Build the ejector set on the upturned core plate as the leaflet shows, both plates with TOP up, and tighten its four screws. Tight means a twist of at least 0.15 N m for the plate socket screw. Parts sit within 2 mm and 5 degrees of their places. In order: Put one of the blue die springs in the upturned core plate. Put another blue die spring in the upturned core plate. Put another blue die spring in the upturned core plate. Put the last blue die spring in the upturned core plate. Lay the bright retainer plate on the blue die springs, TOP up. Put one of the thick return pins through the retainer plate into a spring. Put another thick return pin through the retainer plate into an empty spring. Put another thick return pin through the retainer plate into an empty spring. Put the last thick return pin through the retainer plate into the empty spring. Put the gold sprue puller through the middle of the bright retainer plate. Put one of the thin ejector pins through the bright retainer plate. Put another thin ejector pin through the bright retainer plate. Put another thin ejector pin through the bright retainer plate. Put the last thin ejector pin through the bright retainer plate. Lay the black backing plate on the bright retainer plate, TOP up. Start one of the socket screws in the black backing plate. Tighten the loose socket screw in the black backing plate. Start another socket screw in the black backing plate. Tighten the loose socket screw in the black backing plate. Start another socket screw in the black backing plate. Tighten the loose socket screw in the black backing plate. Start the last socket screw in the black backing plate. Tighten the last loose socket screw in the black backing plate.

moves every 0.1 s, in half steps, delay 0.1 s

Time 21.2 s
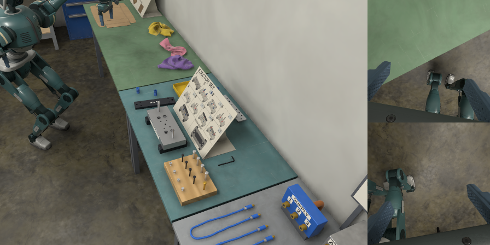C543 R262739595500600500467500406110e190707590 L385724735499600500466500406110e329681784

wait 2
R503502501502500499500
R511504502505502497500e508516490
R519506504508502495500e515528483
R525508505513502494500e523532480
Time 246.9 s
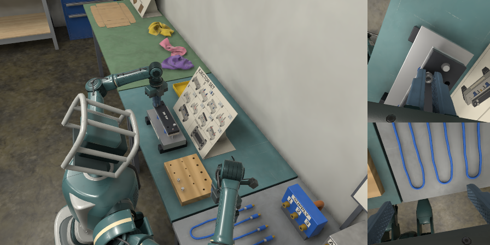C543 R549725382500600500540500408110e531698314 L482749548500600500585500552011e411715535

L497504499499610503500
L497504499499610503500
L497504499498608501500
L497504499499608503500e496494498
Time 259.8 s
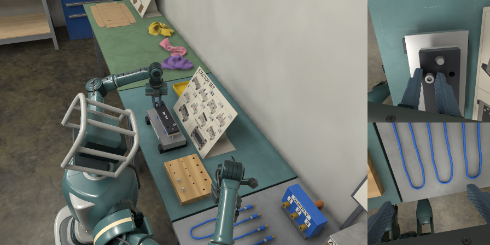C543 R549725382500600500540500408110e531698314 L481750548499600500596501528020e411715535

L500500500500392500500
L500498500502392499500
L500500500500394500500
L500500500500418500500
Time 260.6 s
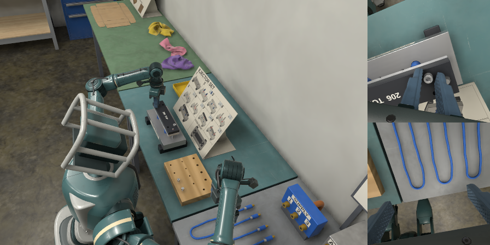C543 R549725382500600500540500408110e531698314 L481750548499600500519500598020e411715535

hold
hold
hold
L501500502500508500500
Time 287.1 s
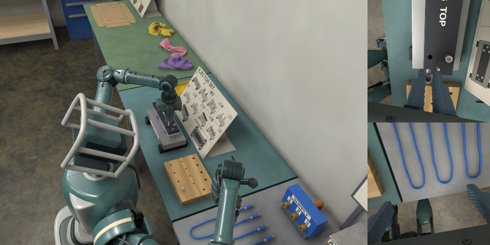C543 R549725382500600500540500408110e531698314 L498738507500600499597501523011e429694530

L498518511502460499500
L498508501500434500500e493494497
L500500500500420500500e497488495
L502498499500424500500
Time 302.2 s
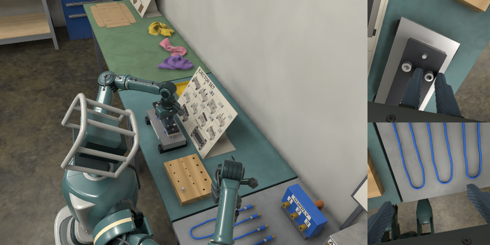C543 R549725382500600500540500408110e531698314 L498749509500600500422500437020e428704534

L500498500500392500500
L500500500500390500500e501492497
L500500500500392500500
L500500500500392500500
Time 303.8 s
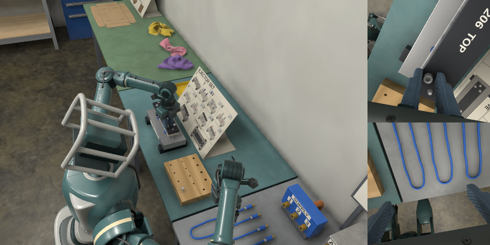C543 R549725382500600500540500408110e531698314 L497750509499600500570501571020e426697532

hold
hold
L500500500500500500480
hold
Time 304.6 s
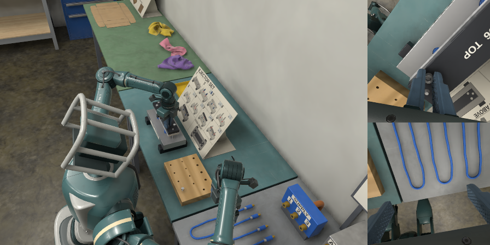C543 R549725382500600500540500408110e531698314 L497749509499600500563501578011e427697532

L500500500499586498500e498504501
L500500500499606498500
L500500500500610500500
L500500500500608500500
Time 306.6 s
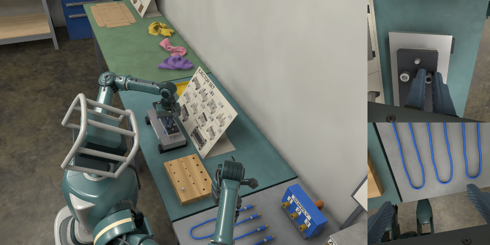C543 R549725382500600500540500408110e531698314 L498750508499600499400499499011e428705534

L497498507503608501500
L499498506502608499500e500502500
L499498506502608499500
L499498506502608499500
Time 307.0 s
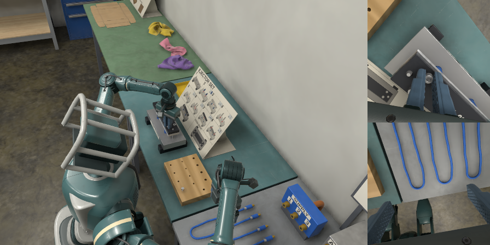C543 R549725382500600500540500408110e531698314 L497750509499600499424500565011e428706535

L500498504500608500500e503502501
L500498504500608500500
L500498504502600499500
L502498503502562499500
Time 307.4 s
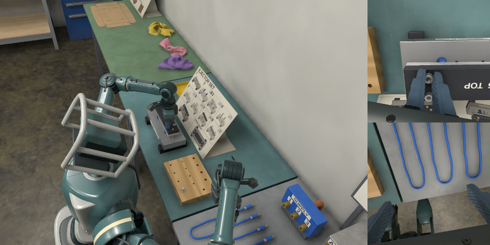C543 R549725382500600500540500408110e531698314 L497750509498600500495500600011e429707535

L501498502502522499500
hold
hold
L501498502500498500510
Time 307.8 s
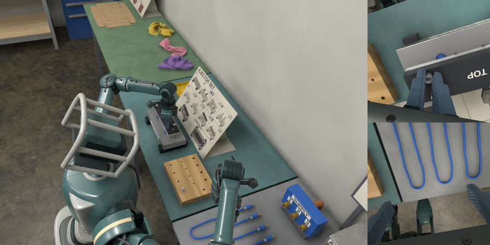C543 R549725382500600500540500408110e531698314 L497750509499600500514500599011e429708535

L501498502500500500509
hold
hold
L500500500500492500500
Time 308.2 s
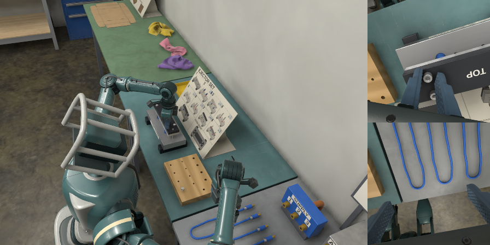C543 R549725382500600500540500408110e531698314 L497749509499600500514500599020e429708535

L500500500500454500500e494492499
L500500500500412500500
L500500500502394499500
L500500500500392500500
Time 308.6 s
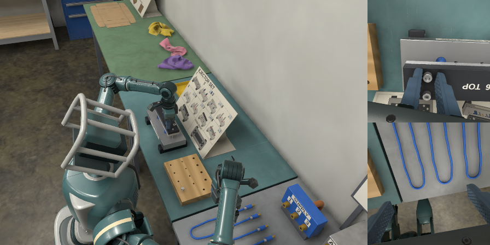C543 R549725382500600500540500408110e531698314 L497749509499600500470500595020e429707535

L500500500500392500500e496488498
L500500500500392500500
L500498500500392500500
L500500500500390500500
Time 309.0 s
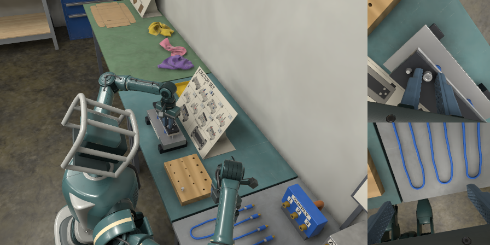C543 R549725382500600500540500408110e531698314 L497749509499600500410500544020e428705534

L500500500500390500500e501492497
L500500500500392500500
L500500500500392500500
L500500500500392500500e501492497
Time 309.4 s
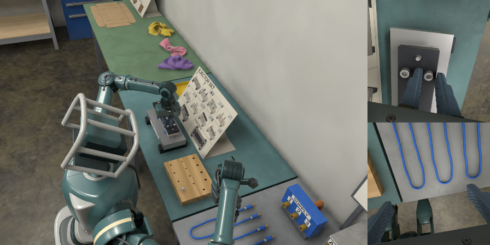C543 R549725382500600500540500408110e531698314 L497749509500600500407500465020e428705534

L500500500500390500500
L500500500500390500500
L500500500500392500500e498490497
L500500500500392500500
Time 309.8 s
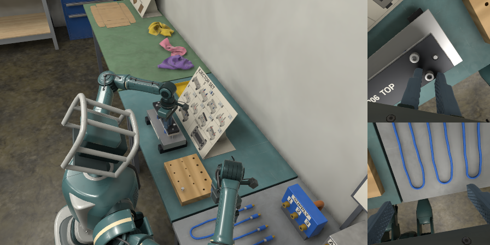C543 R549725382500600500540500408110e531698314 L497749509500600500463500407020e427704534

L500500500500392500500
L500500500498392501500e499492498
L500500500500392500500
L500500500500390500500
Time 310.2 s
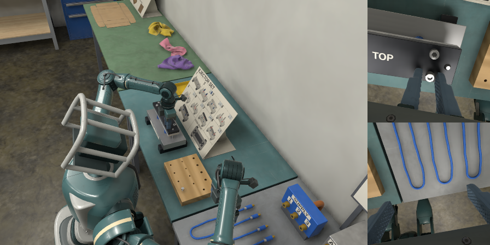C543 R549725382500600500540500408110e531698314 L498749509499600500543500410020e427702533

L500500500500392500500e498490497
L500500500500392500500
L500498500500392500500
L500500500500392500500e498490497
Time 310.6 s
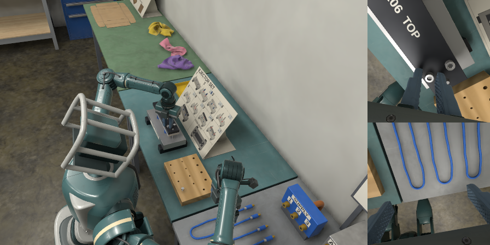C543 R549725382500600500540500408110e531698314 L497749509499600500595501469020e427700533

L500500500500392500500
L500500500500392500500
L500500500500390500500e497486495
L500500500502400499500
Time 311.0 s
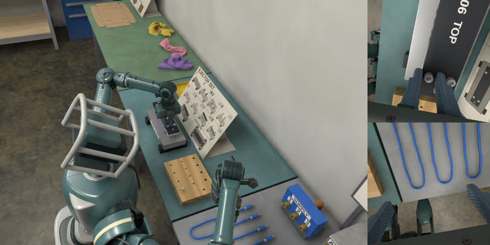C543 R549725382500600500540500408110e531698314 L497750509499600500587501549020e427698532

L500500500502438499500
hold
hold
hold
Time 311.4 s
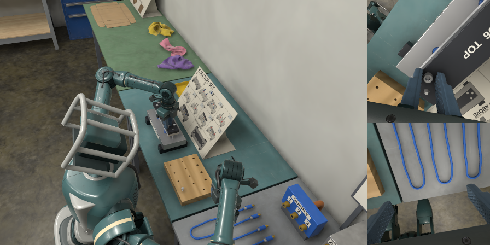C543 R549725382500600500540500408110e531698314 L498750509499600500563500578020e426696532

L500500500500500500480
hold
hold
hold
L500500500500508500500
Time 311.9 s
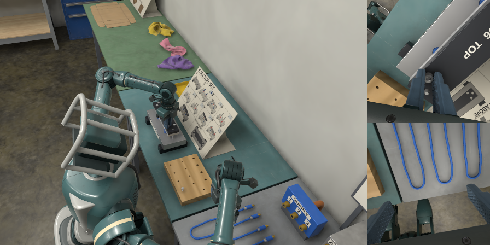C543 R549725382500600500540500408110e531698314 L497749509499600500563500578012e426696532

L500500500500546500500
L500500500500586500500
L500500500500604500500e501506502
L500500500500608500500
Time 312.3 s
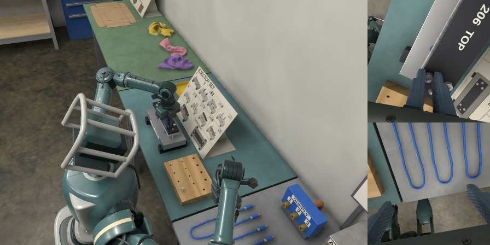C543 R549725382500600500540500408110e531698314 L498749509499600500585500552012e426698532

L500500500500610500500
L497500499498608501500
L497500499499608503500e501504502
L497500499501608502500
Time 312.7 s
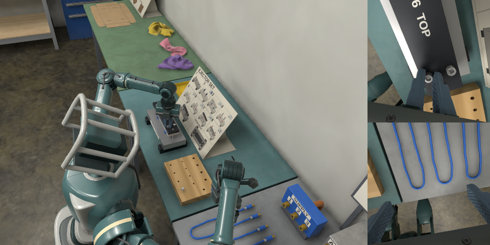C543 R549725382500600500540500408110e531698314 L498750509500600500597500474012e427700533

L497500499500608500500
L496500500499608503500e501504502
L496500500501610502500
L496500500501608502500
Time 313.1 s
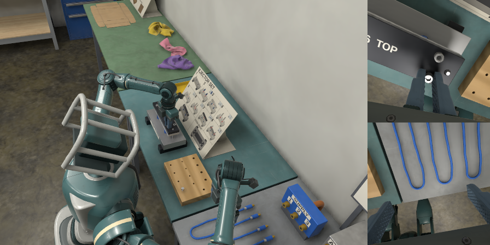C543 R549725382500600500540500408110e531698314 L498750509500600500547500411012e427701533

L494500502501608502500
L494500502501608502500e501506502
L495500503501608502500
L495500503501608502500
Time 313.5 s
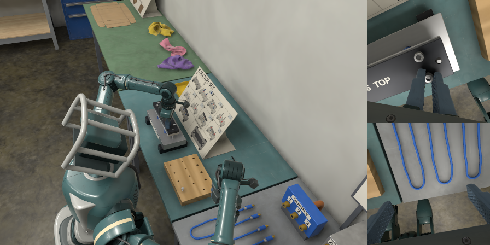C543 R549725382500600500540500408110e531698314 L498750509500600499467500406012e427703534

L495500503501610502500e498502501
L496498505501608502500
L496498505501608502500
L496498505503606501500
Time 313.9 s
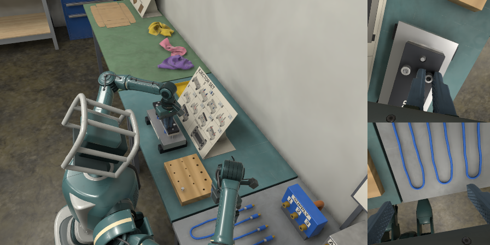C543 R549725382500600500540500408110e531698314 L498750509500600499408499460012e428704534

L496498505503608501500e498502501
L497498507502608499500
L499498506502608499500
L499498506502608499500e500502500
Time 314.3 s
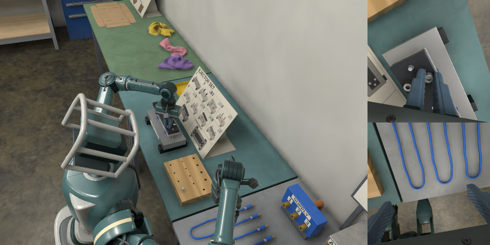C543 R549725382500600500540500408110e531698314 L498750509499600499412500548012e428706535

L499498506502608499500
L500498504502608499500
L500498504502608499500
L500498504500602500500e500500500
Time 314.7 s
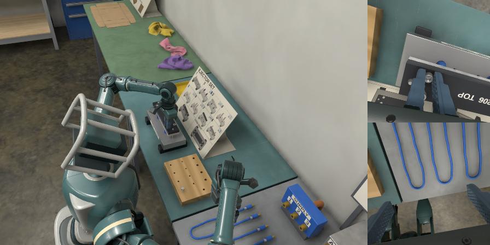C543 R549725382500600500540500408110e531698314 L497750509499600499476500597012e429708535

L501498502500562500500
L501498502502522499500
hold
hold
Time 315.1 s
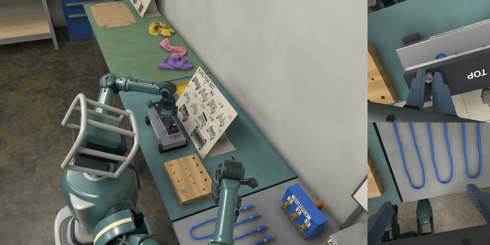C543 R549725382500600500540500408110e531698314 L497750509499600500514501599012e429707535

L501498502500500500510
L501498502500500500508
hold
hold
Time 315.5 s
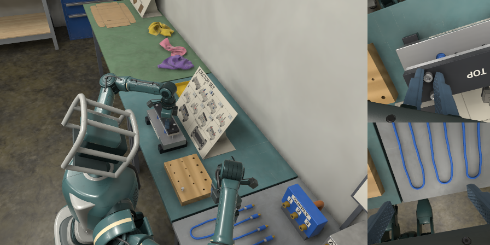C543 R549725382500600500540500408110e531698314 L497749509499600500514501599020e429707535

L500500500500474500500
L500500500500432500500
L500500500500402500500
L500500500500392500500e499492498
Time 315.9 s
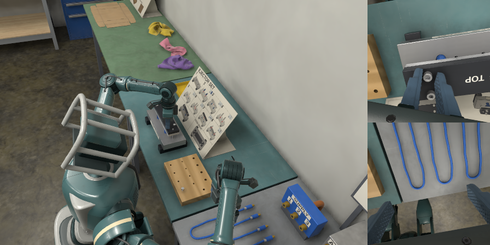C543 R549725382500600500540500408110e531698314 L498749509499600500490500600020e429707535

L500500500500390500500
L500500500500392500500
L500502500501392502500e499492498
L500500500501392502500
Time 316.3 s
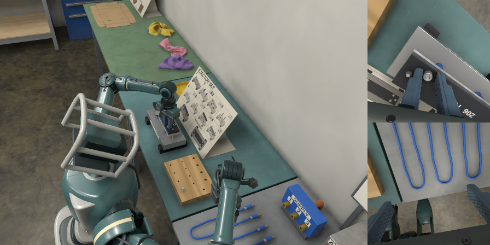C543 R549725382500600500540500408110e531698314 L498749509499600499415500553020e428706535

L500498500500392500500
L500500500500392500500e496492498
L500500500500390500500
L500500500500392500500
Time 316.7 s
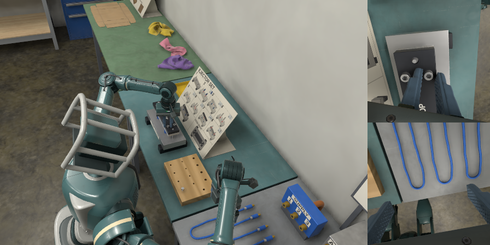C543 R549725382500600500540500408110e531698314 L497750509499600499401499483020e428705534

L500500500500392500500
L500500500500392500500e501490497
L500500500500392500500
L500500500500392500500
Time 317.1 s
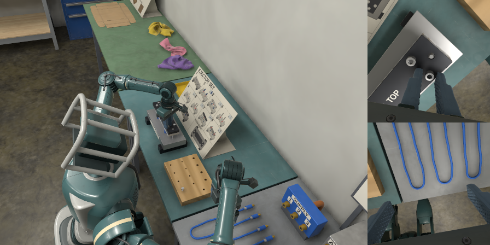C543 R549725382500600500540500408110e531698314 L498749509500600500445499417020e428704534

L500500500500392500500e498490497
L500500500500392500500
L500500500500392500500
L500500500500390500500e496490498
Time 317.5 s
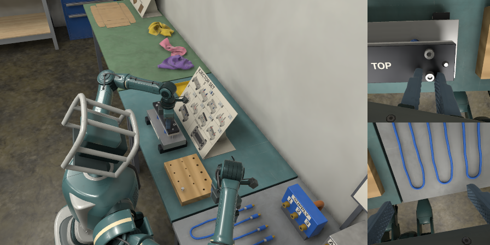C543 R549725382500600500540500408110e531698314 L498749509500600500532500405020e427702533

L500500500500390500500
L499500498500392500500
L500500500500392500500e498490497
L500500500500392500500
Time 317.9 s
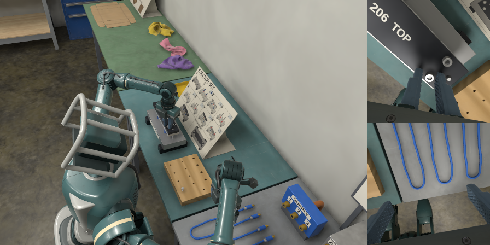C543 R549725382500600500540500408110e531698314 L497750509499600500587501450020e427700533

L500498500500392500500
L500500500500390500500e498490497
L500500500500390500500
L500500500500392500500
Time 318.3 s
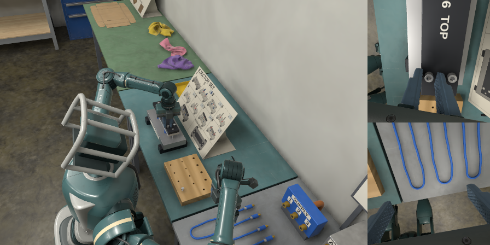C543 R549725382500600500540500408110e531698314 L497749509499600500592501539020e427697532

L500500500500416500500
L500500500500458500500e496492498
hold
hold
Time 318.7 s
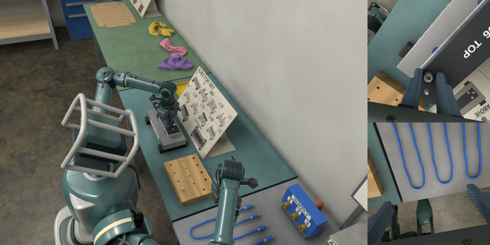C543 R549725382500600500540500408110e531698314 L497750509499600500563501578020e426697532

hold
hold
L500500500500500500480
hold
hold
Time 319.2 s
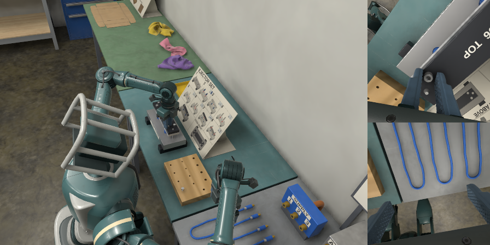C543 R549725382500600500540500408110e531698314 L497749509499600500563501578015e426696532

hold
L500500500500508500500
L500500500500546500500
L500500500500584500500
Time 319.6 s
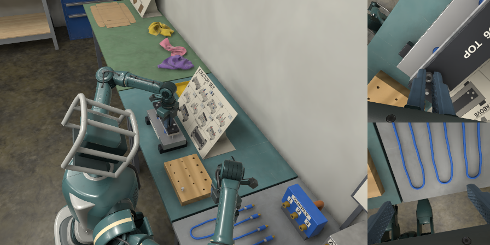C543 R549725382500600500540500408110e531698314 L497749509499600500564501577010e426696532

L500500500500602500500e499506503
L500500500500606500500
L500500500500606500500
L497500499500606500500
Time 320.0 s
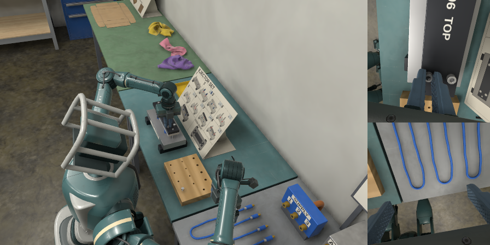C543 R549725382500600500540500408110e531698314 L498749509499600500599501516010e427698532

L497500499500604500500e498504501
L497500499498606501500
L497500499498608501500
L496500500500606500500
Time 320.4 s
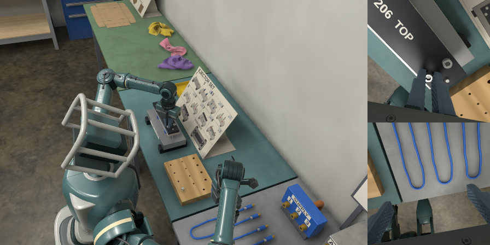C543 R549725382500600500540500408110e531698314 L498749509500600500580500440010e427700533

L496500500501604502500e501504502
L496500500501606502500
L496500500501606502500
L495500503501606502500e500502500
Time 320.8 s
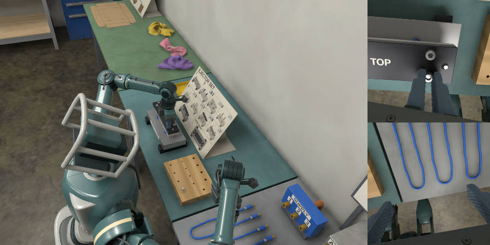C543 R549725382500600500540500408110e531698314 L498749509500600500513500401010e427702534

L497500502501608502500
L498500504501610502500
L498500501500608500500
L500500500500606500500e501506502
